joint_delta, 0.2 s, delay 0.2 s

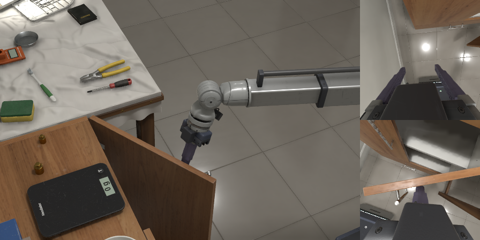R joints 20 167 167 12 -74 -38, 819 -399 768, 33 9 -94, 27 -96 0, 0. L joints 0 158 184 0 -90 0, 793 170 754, 0 0 -100, 0 -100 0, 80. Torso joints 503. Camera 1262 479 1956, -31 -63 -72, -91 42 1

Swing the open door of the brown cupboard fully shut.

R442535535458524648501
